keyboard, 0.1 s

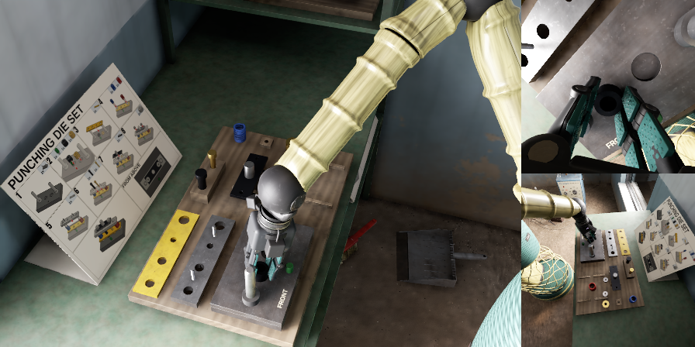R -10 998 692, -17 98 -3, 96 17 20, 31. Camera 1080, -1 72 69, 100 1 0

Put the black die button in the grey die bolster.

> f1 x13
